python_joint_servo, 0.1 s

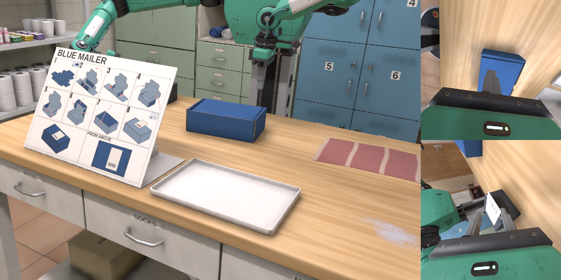R joints 63 69 -87 83 -39 96 -29, 443 -398 110, -51 73 -45, 25 -37 -90, 45. L joints 111 29 -124 120 96 -58 -5, 469 97 157, 0 -4 -100, 100 3 0, 0. Torso joints 664. Base. Camera 1656 404 468, -86 -34 -39, -38 92 4
right.servo_j([1.098, 1.211, -1.513, 1.452, -0.688, 1.676, -0.511])
right.gripper.move(0.045)
left.servo_j([1.943, 0.503, -2.164, 2.086, 1.680, -1.020, -0.085])
left.gripper.move(0.000)
torso.move(0.664)
base.move(0.000, 0.000, 0.000)

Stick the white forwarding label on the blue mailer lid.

right.servo_j([1.028, 1.142, -1.535, 1.352, -0.572, 1.741, -0.589])
left.servo_j([1.945, 0.504, -2.165, 2.088, 1.679, -1.020, -0.084])
